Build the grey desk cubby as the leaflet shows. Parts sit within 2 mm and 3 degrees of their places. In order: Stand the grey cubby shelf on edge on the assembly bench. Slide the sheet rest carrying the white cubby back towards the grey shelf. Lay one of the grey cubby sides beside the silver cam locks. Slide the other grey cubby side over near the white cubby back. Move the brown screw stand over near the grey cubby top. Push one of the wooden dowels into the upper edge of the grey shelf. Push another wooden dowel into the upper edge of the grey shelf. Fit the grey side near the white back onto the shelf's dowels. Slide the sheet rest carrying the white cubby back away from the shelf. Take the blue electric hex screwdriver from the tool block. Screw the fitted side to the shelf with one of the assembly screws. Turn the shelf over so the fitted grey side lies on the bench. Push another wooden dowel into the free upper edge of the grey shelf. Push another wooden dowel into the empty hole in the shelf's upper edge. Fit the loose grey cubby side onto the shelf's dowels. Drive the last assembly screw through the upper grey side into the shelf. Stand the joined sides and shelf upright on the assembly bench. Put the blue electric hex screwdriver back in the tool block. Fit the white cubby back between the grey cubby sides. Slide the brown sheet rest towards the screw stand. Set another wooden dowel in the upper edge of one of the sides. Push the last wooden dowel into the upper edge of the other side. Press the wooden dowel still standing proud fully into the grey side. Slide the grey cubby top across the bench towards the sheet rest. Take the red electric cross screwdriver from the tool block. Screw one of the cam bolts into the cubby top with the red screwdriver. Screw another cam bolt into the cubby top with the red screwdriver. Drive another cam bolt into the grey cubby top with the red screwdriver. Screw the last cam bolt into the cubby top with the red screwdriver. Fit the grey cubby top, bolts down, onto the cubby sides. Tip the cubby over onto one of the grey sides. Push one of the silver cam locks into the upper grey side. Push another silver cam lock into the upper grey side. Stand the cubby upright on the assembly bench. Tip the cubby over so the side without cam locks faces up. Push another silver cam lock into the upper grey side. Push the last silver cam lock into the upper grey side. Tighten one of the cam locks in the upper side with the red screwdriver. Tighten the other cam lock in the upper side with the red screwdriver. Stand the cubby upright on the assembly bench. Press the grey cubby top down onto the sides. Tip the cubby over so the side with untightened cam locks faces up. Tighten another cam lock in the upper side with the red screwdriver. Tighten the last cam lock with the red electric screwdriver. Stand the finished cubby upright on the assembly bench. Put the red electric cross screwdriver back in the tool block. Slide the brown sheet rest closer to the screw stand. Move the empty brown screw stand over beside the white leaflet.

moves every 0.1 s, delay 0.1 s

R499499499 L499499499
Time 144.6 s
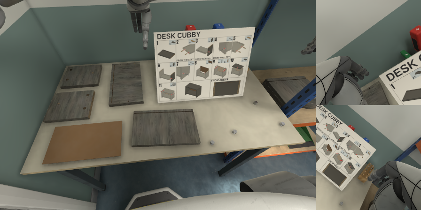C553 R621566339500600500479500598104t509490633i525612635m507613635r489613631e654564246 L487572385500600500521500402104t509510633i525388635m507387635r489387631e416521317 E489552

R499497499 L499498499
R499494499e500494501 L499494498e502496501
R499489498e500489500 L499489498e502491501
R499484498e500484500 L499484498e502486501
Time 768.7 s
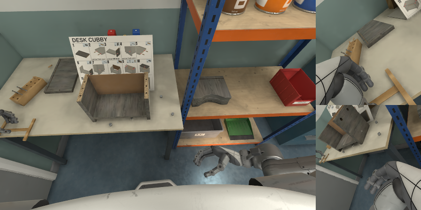C556 R545655279420529447463544581046t514520634i525582635m506582635r488583631e651566270 L324662325500600500506500400034t514474635i525424636m507425635r488424631e351538264 E495556

L501511498500499500500
L501508499
L501507499
L501504499
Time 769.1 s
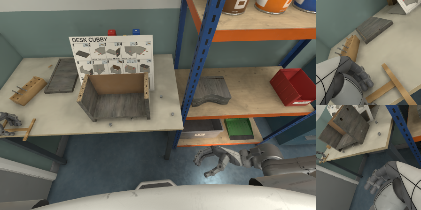C556 R545655279420529447463544581046t514520634i525582635m506582635r488583631e651566270 L324667324500600500507500400034t514474635i525424636m507425635r488424631e350543264 E495556

L501501499
hold
hold
Lt500498500i500502500m500502500r500502500
Li500505500m500505500r500505500
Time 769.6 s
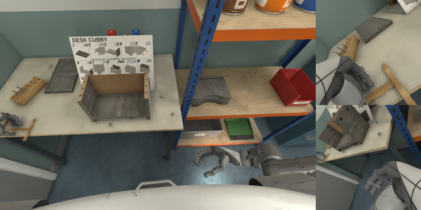C556 R545655279420529447463544581046t514520634i525582635m506582635r488583631e651566270 L324667324500600500507500400034t514475635i525425636m507425635r488424631e350544264 E495556

Lr500505500
Li500506500m500505500r500505500
Li500506500m500505500r500505500
Li500506499m500505500r500505500
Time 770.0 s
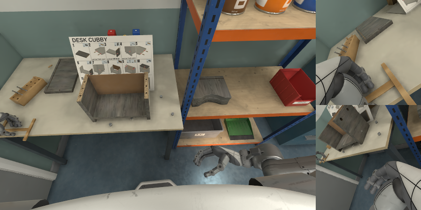C556 R544655279420529447463544581046t514520634i525582635m506582635r488583631e651566270 L324667324500600500507500400029t514475635i525429636m507430635r488430631e350544264 E495556

Li500507499m500505500r500505500
L500501499i500506500m500505500r500505500
Lm500505500r500505500
Li500504500m500505500r500505500
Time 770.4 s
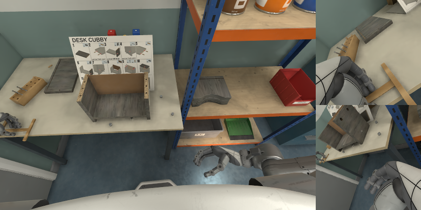C556 R544655280420529447463544581046t514520634i525582635m506582635r488583631e651566270 L324667324500600500507500400022t514475635i525437635m507437635r489436632e350544265 E495556

Li500506500m500505500r500506500
Li500506500m500505500r500506500
Li500506500m500505500
Lt501491499i499502499m500500499r500504500
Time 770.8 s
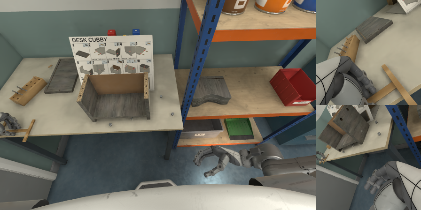C556 R544655279420529447463544581046t514520634i525582635m506582635r488583631e651566270 L324667324500600500507500400016t514475635i525442636m507443635r489443632e350544264 E495556

Lt502487498i499502498m499500499
Lt501487497
Lt501489498
Lt501491498
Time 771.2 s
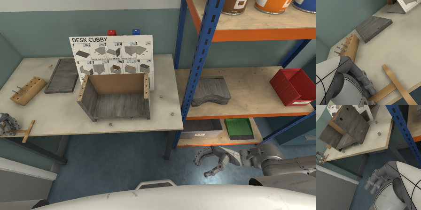C556 R544655280420529448463544582046t514520634i525582635m506582635r488583631e651566271 L323667324500600500507500400011t515471634i524444634m506443635r489446632e350544265 E495556

Lt501491498
Lt501491498
Lt501491498
L498500503t501491498
L489500507t501491498
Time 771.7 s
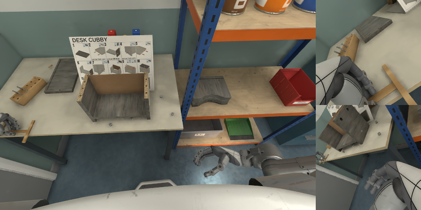C556 R544655280420529447463544581046t514520634i525582635m506582635r488583631e651566271 L323667324500600499507499400011t515471634i524444634m506444635r489446632e350544265 E495556

L478501512t501490498i500502500m500501500r500501500
L472501512t500495499r500502500
L471500511t500496500
L471501512501501501500t500497500
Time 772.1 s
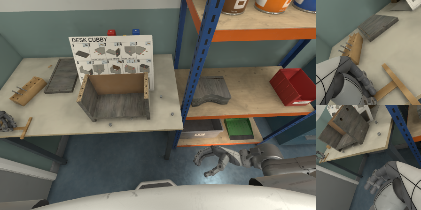C556 R544655280420529447463544581046t514520634i525582635m506582635r488583631e651566270 L316667328500600500507500400003t516463633i524445635m506444635r489447632e352548269 E495556

L471501512t500496499i500502499m500502499
L471501512t500497499i500501499
L473502511t500498500m500501500
L478501509t500498499
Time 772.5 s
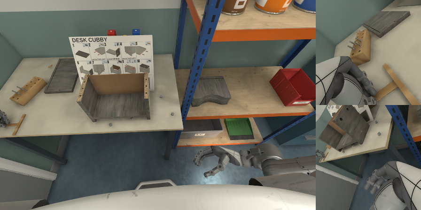C556 R544655280420529448463544582046t514520634i525582635m506582635r488583631e651566270 L304667333500600500506500400001t516462633i524447634m506444635r489448632e355558276 E495556

L485501506e513533511
Lt500498499e509521508
Lt500498500
Lt500497500
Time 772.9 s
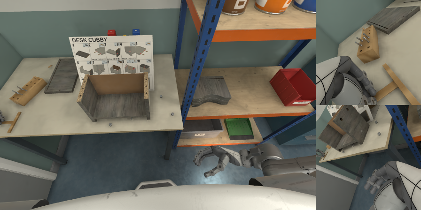C556 R545656279420529448463544582046t514520634i525582635m506582635r488583631e651566270 L298667336500600500506500400001t516463633i524447633m506445635r489448632e360570280 E495556

Lt500497500
L500499499
Lt500497499
Lt500496498i500501500m500501499
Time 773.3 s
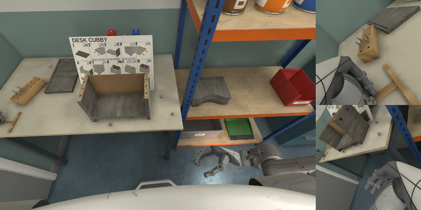C556 R544656279420529447463544581046t514520634i525582635m506582635r488583631e651566270 L298667336500600500506500400001t516462633i524447633m506444635r489448632e359570280 E495556

Lt500495498
Lt500495498
Lt500495499
L501499499t500495499
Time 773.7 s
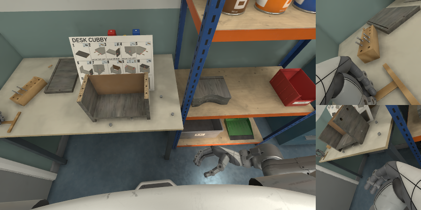C556 R545655279420529447463544581046t514520634i525582635m506582635r488583631e651566270 L298667336500600500506501400000t517462633i524446634m506444634r489448632e360570280 E495556

Lt500495499
Lt500496499
Lt500496499
Lt499499499i500496500m500497500r500494500
Lt499505501i501488502m501489501r500486501
Lt498509501i501483502m501485501r500483500
Lt498510502i500486501m500488501r500487499
Lt498509501r500492499
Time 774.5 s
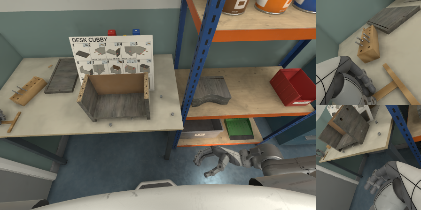C556 R545655279420529447463544581046t514520634i525582635m506582635r488583631e651566270 L298667336500600501506501400012t516464633i525436635m507434635r488436632e360569280 E495556

Lt499508501
hold
Lt499505501
hold
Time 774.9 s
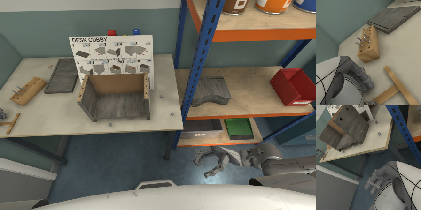C556 R545655279420529447463544581046t514520634i525582635m506582635r488583631e651566270 L298667336500600500506500400026t515471634i525429635m506428636r488428631e360569280 E495556

hold
hold
L501490499
L501479499t500502501
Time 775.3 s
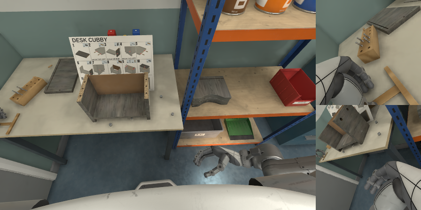C556 R545656279420529447463544581046t514520634i525582635m506582635r488583631e651566270 L298667336500600500506500400027t515472634i525428635m506428636r488428631e359569280 E495556

L500472499t500499500
L501474499t501497499
L501483499
Lt500498500
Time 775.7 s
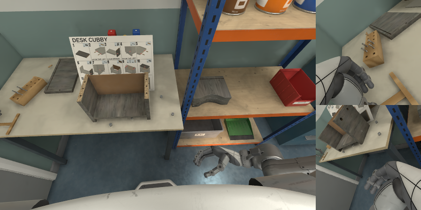C556 R545655279420529447463544581046t514520634i525582635m506582635r488583631e651566270 L298658336499600501506501400028t515473635i525428635m506428636r488428631e357557279 E495556

L501498499
hold
hold
hold
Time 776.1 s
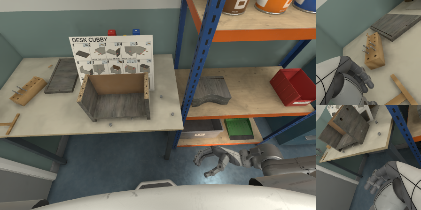C556 R545655279420529447463544581046t514520634i525582635m506582635r488583631e651566270 L298657336500600500506500400026t515471635i525428635m506428636r488428631e357556278 E495556

Lt499504501i499494502m500504497r500501500
Lt497516502i497481503m499517484r500513492
L501499499t495529501i495468501m500525464r500525474
Lt495533498i495467497m501519453r500527453
Lt496524496i494479496m501508467r501513454
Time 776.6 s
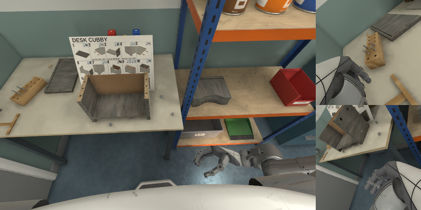C556 R545655279420529447463544581046t514520634i525582635m506582635r488583631e651566270 L298657336500600500506500400049t511492637i521403638m506451609r488449613e357556278 E495556

Lm501501485r501504472
Lm500500495r500499488
Lm500499495r500500494
L503498499t500496501i500501501
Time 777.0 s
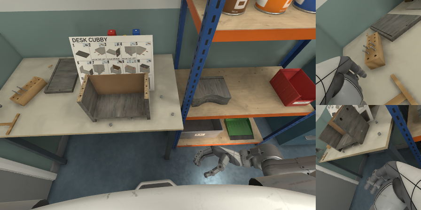C556 R545655279420529447463544581046t514520634i525582635m506582635r488583631e651566270 L298657336500600500506501400072t509510633i516388634m507454583r489457574e357556278 E495556

L514497495503497503500t501492501i500505501
L528494491506494506500t502490501i500508501
L543492489506492510500t502489500i500509501
L552491491505491511500t502490500i500510500
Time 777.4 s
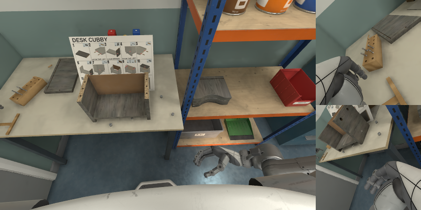C556 R545655279420529447463544581046t514520634i525582635m506582635r488583631e651566270 L305656334493600506511506401060t510501634i516395636m506453580r489456571e354546273 E495556

L558491497500490512500t502490500i500510500
L556491502496490512500t502490500i500510500
L555490508494490512500t502490500i500510500
L552489511493489512500t502490500i500511500
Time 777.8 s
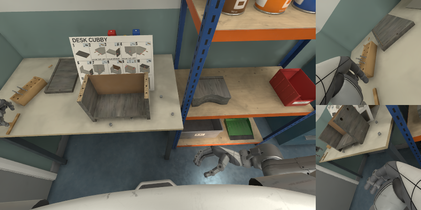C556 R545655280420529447463544582046t514520634i525582635m506582635r488583631e651566271 L326652334475597502524509403041t512488634i516408636m506453580r489456571e349537256 E495556

L546486514492488510500t501491500i500511500
L538483514492486508500t501492500i500511500
L528482514493486505500t501493500i500511500
L519483513495487503500t501493500i500511500
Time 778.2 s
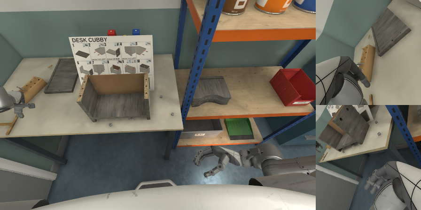C556 R544656279420529447463544581046t514520634i525582635m506582635r488583631e651566270 L343646339464592487540503409024t514477634i516421636m507453580r489456571e350538262 E495556

L511485511496489501500t501492500i500506500
L507488508497491501500t501491500i500507499
L504493504t500499500i500505499
L501496501500498500500t500496499i501510498m500500497r500500497
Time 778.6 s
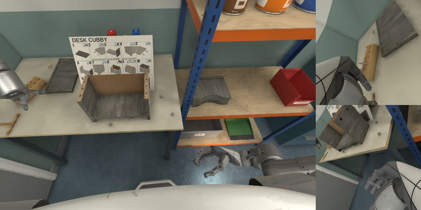C556 R545655279420529447463544581046t514520634i525582635m506582635r488583631e651566270 L347640343464591477553500415010t516468634i517431635m507453580r489456571e353537270 E495556

Lt500499500i500502500m500499500r501500500
L500499499t500499500i500499500m500500501r500500501
Lt500496499i500501499m500500501r500500501
Lt500499500i500499500m500500501
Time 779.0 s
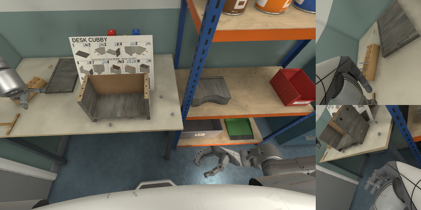C556 R545655279420529447463544581046t514520634i525582635m506582635r488583631e651566270 L347640343465591477554500416007t516467634i517435635m507453580r489457571e353537271 E495556

L500500500
Lt500497499i500502500m500500499r500500499
Lt501493498i501506498m500500496r500500497
Lt501493498r500500497
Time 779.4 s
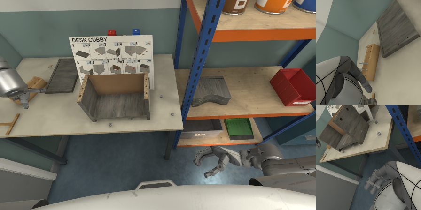C556 R545655279420529447463544581046t514520634i525582635m506582635r488583631e651566270 L347640343465591477554500416003t516464633i517436634m507453580r489456570e353537271 E495556

Lt500496499m500500497r500500497
Lt500498500i500501500m500500497r500500497
Lt499499500m500500497r500500497 B501503499
Lt499499500m500500497r500499497 B504510494
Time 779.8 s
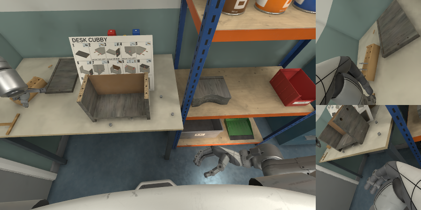C556 R545655279420529447463544581046t514520634i525582635m506582635r488583631e651566270 L347640343465591477554500416000t517459632i518441633m507453575r489456566e353537271 E495556

Lt499506502i499493502m500500506r500500506 B508522488
B513534482
Lt499506502i499494502 B517544477
B520552472
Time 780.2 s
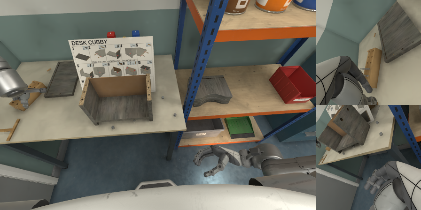C556 R544656280420529447463544581046t514520634i525582635m506582635r488583631e651566271 L346640344464591477554500416003t516463634i517435635m507453580r489457571e354538269 E495556

B523558468
B525562466
B525563466
B524563466
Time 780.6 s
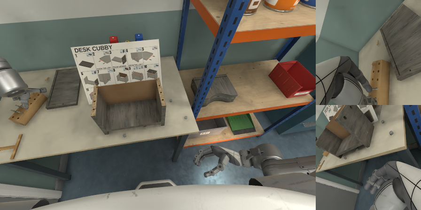C556 R544656280420529448463544581046t514520634i525582635m506582635r488583631e654566271 L347640344465591477554500416006t516465635i517434635m507453580r489456572e356538268 E495556

B523559468
B521554471
B518547475
B515537480
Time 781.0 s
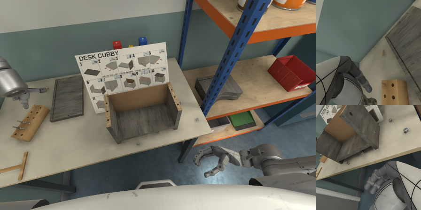C556 R545655279420529447463545581046t514520634i525582635m506582635r488583631e654566271 L348641343465591477554499416006t516465635i517434635m507453580r489456572e356537269 E495556

B511526485
B505514492
hold
hold
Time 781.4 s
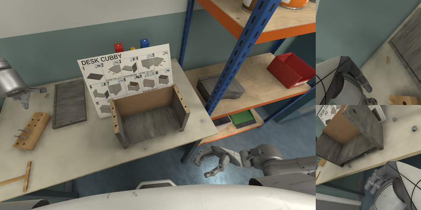C556 R545655279420529447463545581046t514520634i525582635m506582635r488583631e653566269 L348641343465591477554499416006t516465635i517434635m507453580r489456572e355537270 E495556

hold
hold
hold
hold
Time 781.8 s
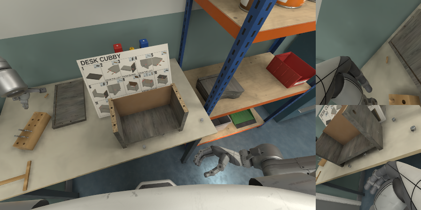C556 R544656279420529447463544581046t514520634i525582635m506582635r488583631e651566270 L347640343465591477554500416006t516465635i517434635m507453580r489456572e353538271 E495556

hold
hold
hold
hold
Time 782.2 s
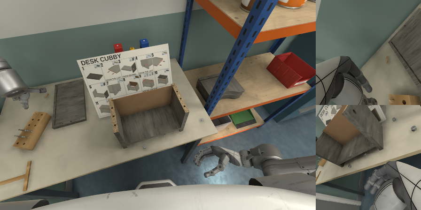C556 R545655279420529447463544581046t514520634i525582635m506582635r488583631e651566270 L347640343465591477554500416006t516465635i517434635m507453580r489456572e353538271 E495556

L500511497
L500521495
L500525494
L500521495
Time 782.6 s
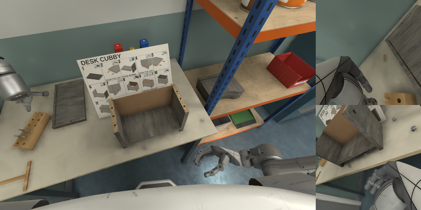C556 R545655279420529447463544581046t514520634i525582635m506582635r488583631e651566270 L347646342465591477554499416006t516465635i517434635m507453580r489456572e353540272 E495556

L501516496
L500512497501500501500
L501509498
L501508498
